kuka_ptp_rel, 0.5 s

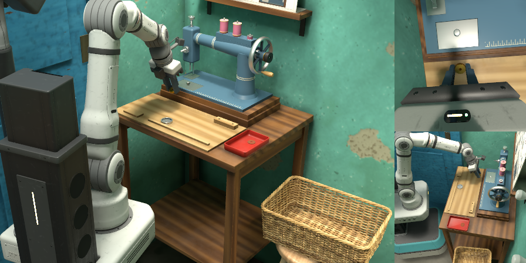R joints -6 9 110 -11 42 30, 577 23 69, 34 -10 -94, -30 -95 -1, 25. Torso joints 224. Base. Camera -974 -716 793, 82 34 -46, 39 -92 1

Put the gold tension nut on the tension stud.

PTP_REL {A1 -4.23, A2 -3.86, A3 7.17, A4 -33.12, A5 -14.96, A6 32.73}
GRIP(0.5)
